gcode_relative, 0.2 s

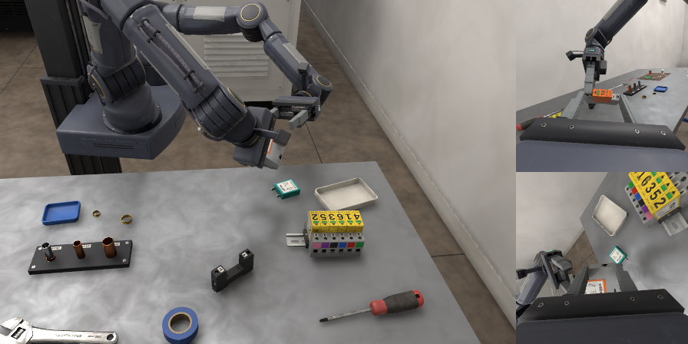R 467 -411 1005, 46 51 -72, -20 -73 -65, 49. L 471 -316 1021, -46 -88 8, -87 43 -26, 64. Camera 444 -1119 1525, -1 77 -63, 100 5 4

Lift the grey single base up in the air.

T1 G91 G1 X0.1 Y0.3 Z7.9 A1.1 B-2.0 C1.3 S39.5
T2 G91 G1 X-3.4 Y-6.1 Z0.2 A-0.2 B0.0 C-0.1 S63.7
